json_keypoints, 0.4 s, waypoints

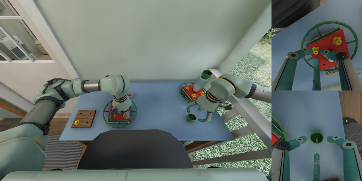R 362 -368 93, 0 0 -100, -63 78 0, 65, tips 0 -40 147, 35 20 147, -35 20 147. L 363 64 102, 0 0 -100, -4 100 0, 24, tips 0 20 146, 18 -10 146, -18 -10 147. Base. Camera 104 -3 598, 66 -1 -75, -1 -100 0
{"right": {"points": [361.7, -368.3, 213.3, 388.1, -401.0, 93.2, 335.0, -334.8, 93.4], "thumb": [0.0, -40.3, 146.8], "index": [34.9, 20.4, 146.6], "middle": [-35.1, 20.4, 146.7]}, "left": {"points": [363.1, 63.7, 222.2, 362.3, 85.6, 102.2, 364.2, 41.4, 102.2], "thumb": [0.0, 19.6, 146.3], "index": [17.5, -10.0, 146.4], "middle": [-17.7, -10.4, 146.6]}, "base": [0.0, 0.0, 0.000]}

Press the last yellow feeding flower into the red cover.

{"right": {"points": [361.5, -368.0, 213.5, 388.0, -400.9, 93.4, 334.9, -334.6, 93.6], "thumb": [0.0, -40.7, 146.9], "index": [35.2, 20.1, 146.6], "middle": [-35.4, 20.6, 146.7]}, "left": {"points": [356.0, 159.9, 244.6, 356.0, 181.0, 124.4, 356.4, 136.9, 124.8], "index": [17.1, -10.1, 146.6], "middle": [-17.2, -10.1, 146.7]}, "base": [0.1, 0.0, 0.000]}
